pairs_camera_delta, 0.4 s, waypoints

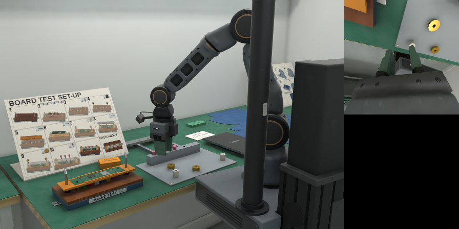R -29 119 1180, 0 97 25, 41 -23 88, 34. Base. Camera 1322, -1 -97 -25

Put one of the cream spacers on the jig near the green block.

position x=+40 y=+46 z=+26 rotation rx=+0.1 ry=+11.6 rz=+2.6 | base forward=+0 left=+0 turn_left=+0.0
